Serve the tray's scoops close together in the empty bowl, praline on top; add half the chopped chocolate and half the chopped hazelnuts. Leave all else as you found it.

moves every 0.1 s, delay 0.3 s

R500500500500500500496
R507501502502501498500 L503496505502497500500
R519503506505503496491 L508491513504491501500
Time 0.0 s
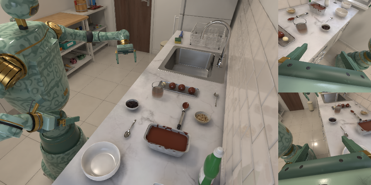C538 R426632379545553572589485456110e335630335 L479642514512556418401504488110e403620578

R533507513508506494500 L512484522507484501500
R546510521510507494492 L513478531509478501500
R550510529510506496500 L510474536510476501500
R549511536508505499492e547518501 L505471537510475502500
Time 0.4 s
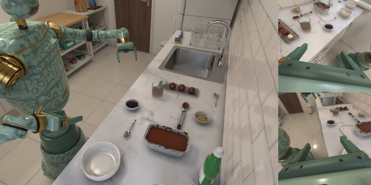C538 R432633381549548573587484452099e337632335 L482640518519559422402504479110e403619579

R546512540505503503500e553515502 L497470535509474502500
R542512544502501507493e559510503 L489470533509474502500
R537513546499501511500e563507507 L481472531509474503500
R533514546497501515492e565505513 L475474529509473503500
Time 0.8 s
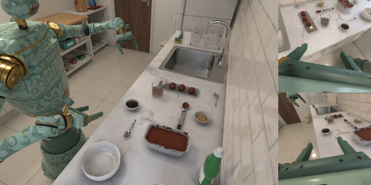C538 R453639394556536575582489444083e353640336 L485628533542571443416507446110e397610585

R529514546494502518500e567501519 L470475526507472503500
R525513545491503521493e568496525 L467476521505471502500
R520510544489504522500e568491530 L467479516502471500500
R515506545487504521497e566484535 L469480512499472498500
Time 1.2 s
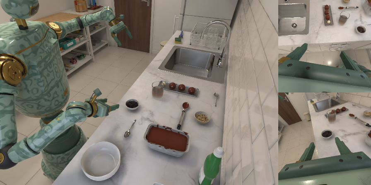C538 R469645415548547574583503444068e380644339 L476616546557578474444514419110e386599591

R509501545484504519500e564476539 L474480506495474495500
R503496545481503517500e562466541 L480480501491477493500
R499492543479503513500e559452540 L487483498489482493500
R496488539476502510500e553438541 L494486497489488494500
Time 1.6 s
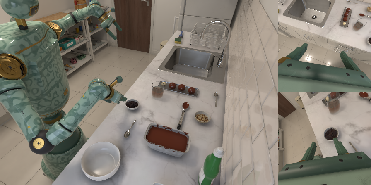C538 R477649434532572561577518438058e409640352 L463606553564577502483516403110e376591594

R495487529477502506500e540439538 L498491497492493496500
R496489517482502502500e525451529
R498493508489501500500e514468518 L499499499
R499496503495500500500e506483508
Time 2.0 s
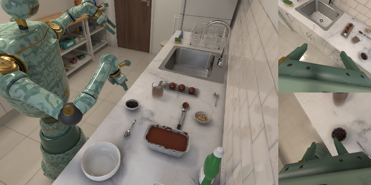C538 R476645452519593532571510431058e434620370 L458600552570571507508502400110e370587594

R499498501e502492503
hold
hold
hold
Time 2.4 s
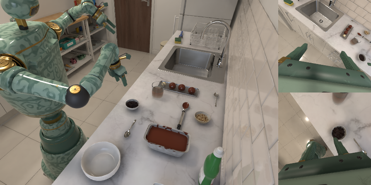C538 R476643456519597518570500429058e441605379 L458599552571571507509500400110e370587594

hold
B501501499
B503504498
B506509495
B508513492
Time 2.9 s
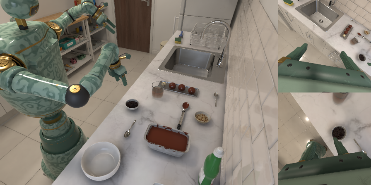C538 R475643456519597518570500429058e441604379 L458599552570571507509500400110e370587594

B511517490
B514521488
B517525486
B519528484
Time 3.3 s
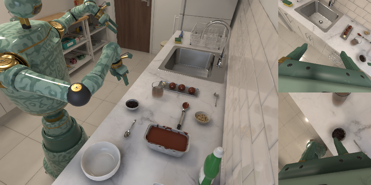C538 R478643458519597518569500428058e443604381 L463599554571571505507500400110e374587597

B522531482
B524534480
B525537478
B527539477
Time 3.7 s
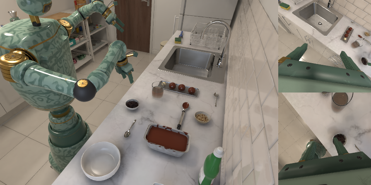C538 R486643464520597517566500425058e446604388 L475599561571571502503500400110e387587607

B529541476
B530543475
B530543475
B531544474
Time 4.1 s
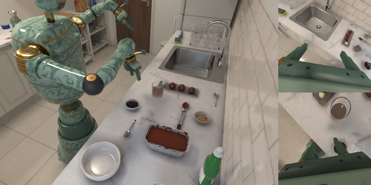C538 R497643471521597516561500420058e453604397 L493599569571571497496500400110e408587620

B531545473
B531545474
B531545474
B531544475
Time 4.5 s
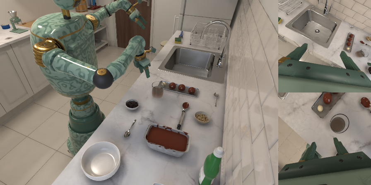C538 R512643479522597514554500416058e462604409 L515599576570571492488500401110e434587634

B529542475
B528541476
B527539477
B526536479
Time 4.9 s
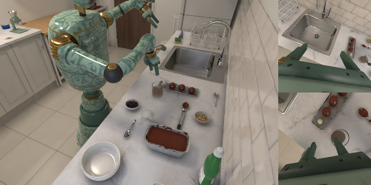C538 R527643485523597512547500412058e471604420 L537599583569571486481500402110e461587647

B523534480
B521531482
B519528484
B517524486
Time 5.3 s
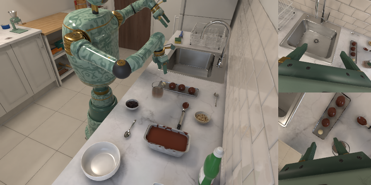C538 R540643490524597511541500409058e480604428 L557600586568571482474500403110e486587655

B514520488
B511516490
B508513493
B505508496
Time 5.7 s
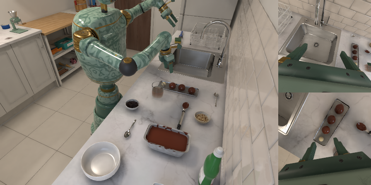C538 R549643493524597509537500407058e487604434 L571600588567571478469500405110e505587661

B503504498
hold
hold
hold
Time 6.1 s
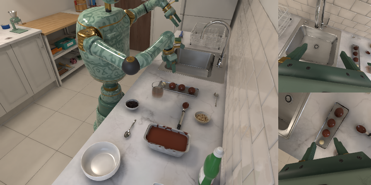C538 R553643494524597509535500406058e490604437 L577600589567571477468500405110e513587663

hold
hold
hold
R501508500501500499500
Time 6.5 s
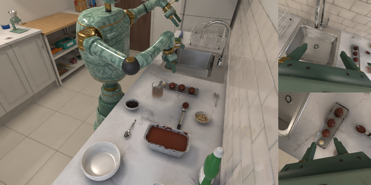C538 R553643494525597509535500406058e491604437 L577599589567571477468500405110e514587663

R504518501501500497500
R507530501502500494500e493520498
R510539501502500492500e491524498
R510543502503501492500e490527500
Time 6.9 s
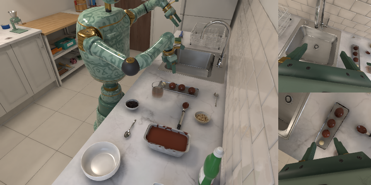C538 R554646494525596510535500406058e490605437 L577599589567571477468500405110e514587663

R509542502503501493500e491522500
R506536501502500495500e492517501
R504528500501500496500e494515502
R502521500
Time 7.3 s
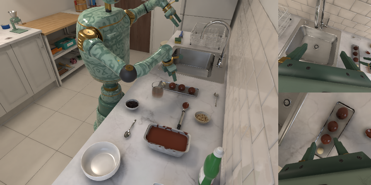C538 R558662495535593513534500406058e487615437 L577599589567571477468500405110e514587663

R500518500
R500513500
R500508500
R499504500
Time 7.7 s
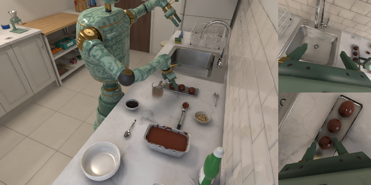C538 R559674495539591514534500406058e485622438 L577599589567571477468500405110e514587663

R499501500
hold
R500499500500500500497
hold
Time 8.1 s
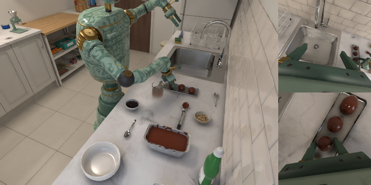C538 R559678495539591514534500406058e484624439 L577599589567571477468500405110e514587663

R499500500500500500497
R499500500
R500500500500500500497
hold
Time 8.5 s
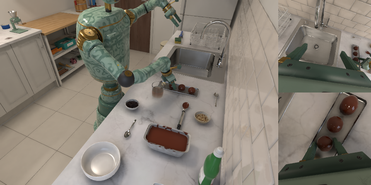C538 R559677495539591514534500406052e484624439 L577599589567571477468500405110e514587663

R500500500500500500497
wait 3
R499492500
R499482500
R499471499
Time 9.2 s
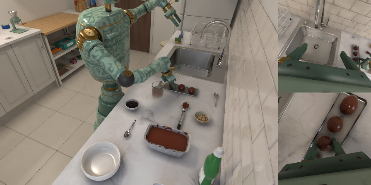C538 R559678495539591514534500406049e484624439 L577599589567571477468500405110e514587663

R497465496500502500500
R492463489500505500500
R486464480500508500500
R480466471500512500500
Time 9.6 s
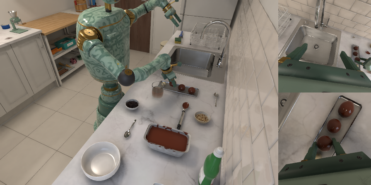C538 R559671495539591514534500406049e485620437 L577599589567571477468500405110e514587663

R477468466500514500500
R476469464501515500500
R475471463501516501500
R474475461500516501500
